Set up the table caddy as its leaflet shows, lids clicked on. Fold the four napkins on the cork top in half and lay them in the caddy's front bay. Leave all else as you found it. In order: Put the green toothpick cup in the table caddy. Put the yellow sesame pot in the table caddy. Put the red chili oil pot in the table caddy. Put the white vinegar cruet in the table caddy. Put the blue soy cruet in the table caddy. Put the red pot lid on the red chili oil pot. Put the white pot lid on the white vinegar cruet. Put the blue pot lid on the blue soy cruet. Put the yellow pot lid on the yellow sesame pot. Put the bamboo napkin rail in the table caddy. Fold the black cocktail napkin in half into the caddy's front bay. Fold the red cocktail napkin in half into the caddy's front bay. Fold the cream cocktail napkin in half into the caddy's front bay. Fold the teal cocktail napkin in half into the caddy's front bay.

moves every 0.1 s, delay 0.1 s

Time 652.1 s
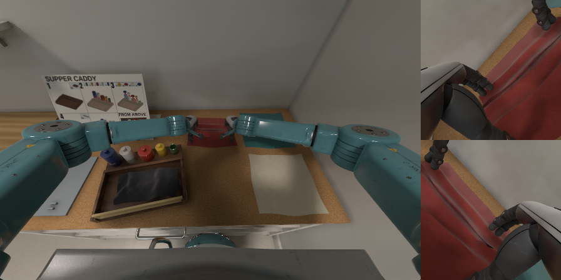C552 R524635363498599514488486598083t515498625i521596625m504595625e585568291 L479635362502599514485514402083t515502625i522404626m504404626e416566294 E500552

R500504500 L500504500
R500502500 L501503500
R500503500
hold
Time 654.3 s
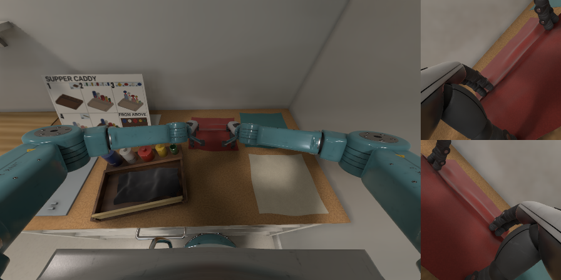C552 R525636354498599514488486598081t516499624i521596625m504595625e590570288 L480636356502599514485514402080t516500625i522404626m504404626e414568293 E500552

R502503488 L502503490t502507499
R503503489 L502502490t501507499
R503503490 L502502491
R502503491t499496499 L502502493
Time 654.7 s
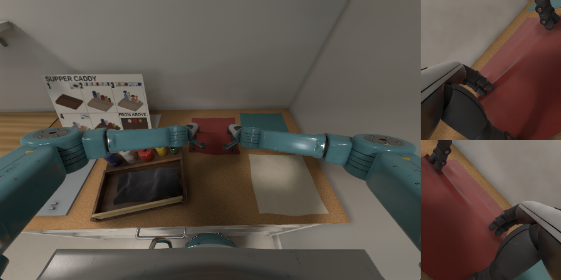C552 R526636350498599514488486598084t516496624i521596625m504595625e592570287 L481636352502599514485514402084t516504624i522404626m504404626e413569292 E500552

R502503492e504499499 L501502494t500503499
R502503493 L500502495
R502503495t499496499 L500502496t500502500
hold
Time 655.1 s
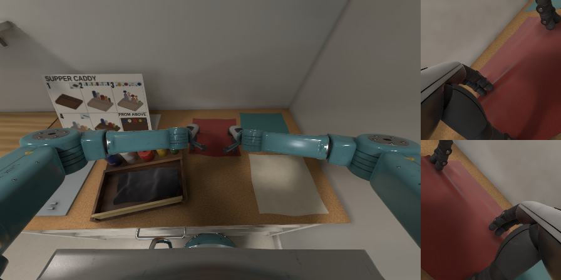C552 R526636347498599514488486598084t515497624i521596625m504595625e594570286 L481636350502599514485514402085t516504624i522404626m504404626e412569291 E500552

Lt500502500
hold
Lt500502499
hold
R501502498t499496500 Lt500501500
R501501498 L500501499
R501499499 L500499499t499501500
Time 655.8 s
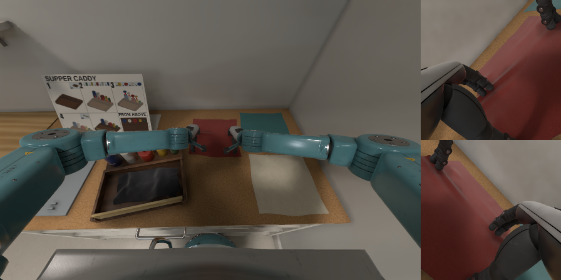C552 R526636347498599514488486598085t515496624i521596625m504595625e594570286 L481636350502599514485514402084t515503624i522404626m504404626e412569291 E500552

R500497500t499498499 L500497500e499495502
R500494501500500500500t500500499 L500494501500500500500
Rt500503500 Lt500499500
L500498500t500498500
